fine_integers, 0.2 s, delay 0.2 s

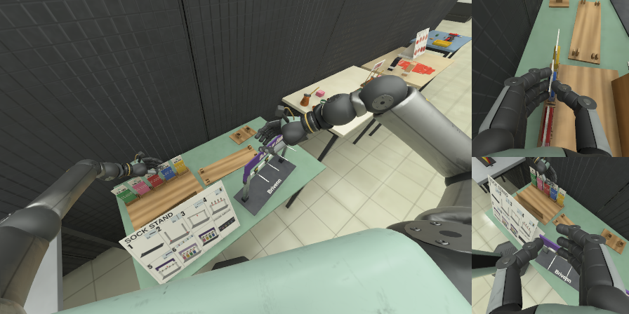R 472 -188 480, 31 65 -69, 94 -33 11, 21, tips 0 -20 145, 23 18 147, 0 18 146, -23 18 147. L 705 289 164, 44 -63 -64, -86 -51 -8, 0, tips 0 10 145, 23 -7 147, 0 -8 147, -23 -7 147. Base. Head -12 51. Camera 129 -17 875, 61 -13 -78, -22 -98 0
47200,-18833,47996,-20795,-15437,-9766,2116,0,-2036,14489,2303,1835,14691,0,1850,14638,-2303,1842,14660,70477,28863,16428,22087,-13099,10859,0,0,973,14528,2303,-680,14661,0,-763,14690,-2303,-723,14676,0,0,0,-2177,8980

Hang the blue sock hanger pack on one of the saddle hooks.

47194,-18848,47993,-20788,-15429,-9773,2145,0,-2017,14490,2303,1851,14699,0,1905,14706,-2303,1857,14668,70097,28674,20151,22087,-13095,10858,0,0,-66,13958,2303,-366,14454,0,-235,14426,-2303,-266,14413,3,2,2,-2184,8978
